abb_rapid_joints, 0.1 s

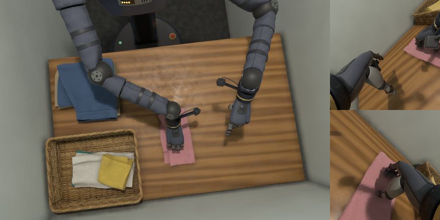R joints 63 -7 -84 52 27 -63 69, 641 107 29, 3 0 -100, 100 5 3, 58, tips 15 11 124, 21 83 125, 4 84 125, -13 84 121, -28 86 109. L joints 34 57 -30 103 55 -56 13, 599 320 173, 20 -6 -98, -94 27 -21, 72, tips 15 13 123, 16 -105 124, 6 -43 74, -10 -40 66, -21 -39 59. Torso joints 722. Base. Camera 617 47 1169, -9 1 -100, 13 99 0
T_ROB_R: MoveAbsJ [63.5,-6.7,-84.3,52.2,27.4,-62.6,68.7], vmax, fine, tool0;
T_ROB_R: g_MoveTo 57.6;
T_ROB_R: Set_thumb [15.2,10.8,124.5];
T_ROB_R: Set_index [21.1,83.0,125.3];
T_ROB_R: Set_middle [4.4,83.7,125.2];
T_ROB_R: Set_ring [-12.6,84.1,121.2];
T_ROB_R: Set_little [-27.5,85.7,109.0];
T_ROB_L: MoveAbsJ [34.1,57.3,-29.7,102.8,54.9,-55.9,13.4], vmax, fine, tool0;
T_ROB_L: g_MoveTo 71.9;
T_ROB_L: Set_thumb [15.1,12.5,122.8];
T_ROB_L: Set_index [15.5,-105.4,123.6];
T_ROB_L: Set_middle [6.3,-43.3,74.3];
T_ROB_L: Set_ring [-9.7,-40.2,65.9];
T_ROB_L: Set_little [-20.9,-38.9,59.2];
Set_torso [722.2];
Set_base [0.0,0.0,0.0];

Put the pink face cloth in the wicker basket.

T_ROB_R: MoveAbsJ [63.2,-7.0,-84.3,51.4,27.2,-62.1,68.7], vmax, fine, tool0;
T_ROB_R: g_MoveTo 57.8;
T_ROB_R: Set_thumb [15.3,10.5,124.5];
T_ROB_R: Set_index [21.1,83.2,125.3];
T_ROB_R: Set_middle [4.3,83.5,125.2];
T_ROB_R: Set_ring [-12.7,83.9,121.2];
T_ROB_L: g_MoveTo 71.7;
T_ROB_L: Set_thumb [15.2,12.6,122.8];
T_ROB_L: Set_index [15.5,-105.7,124.3];
T_ROB_L: Set_middle [6.3,-43.3,74.4];
T_ROB_L: Set_ring [-9.8,-40.4,65.9];
T_ROB_L: Set_little [-21.4,-39.0,58.8];
